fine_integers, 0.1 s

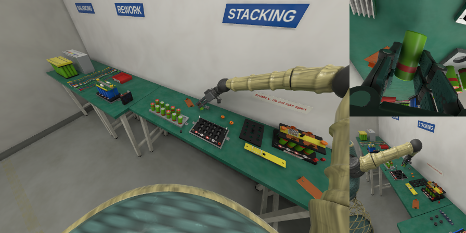R 874 -63 76, 14 54 -83, -89 44 14, 31. Camera 131 13 644, 70 12 -70, 17 -99 0
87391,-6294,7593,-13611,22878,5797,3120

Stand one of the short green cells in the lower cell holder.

87240,-6027,7872,-13185,21207,6802,2264
